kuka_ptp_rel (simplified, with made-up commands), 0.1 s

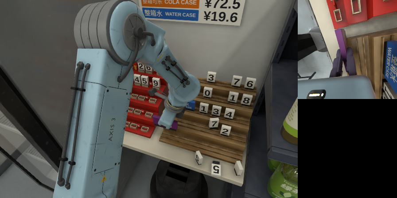R joints -7 38 -17 113 33 51 32, 527 18 101, 0 34 -94, 100 0 0, 11. Torso joints 575. Base. Camera 78 -176 678, 63 36 -69, 41 -91 -11

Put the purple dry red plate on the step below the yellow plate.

PTP_REL {A1 -3.02, A2 -0.63, A3 -0.37, A4 -1.48, A5 -1.01, A6 1.04, A7 3.72}
GRIP(7.0)
